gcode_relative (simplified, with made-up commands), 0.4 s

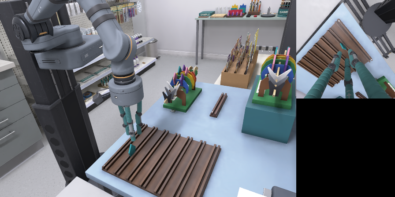R 443 -264 900, -1 1 -100, -97 22 1, 28. Base. Camera 696 -759 1342, -31 81 -49, 95 30 -9

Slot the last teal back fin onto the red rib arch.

G91 G1 X-3.8 Y-15.6 Z-18.7 A-0.1 B-0.4 C0.0 S27.8
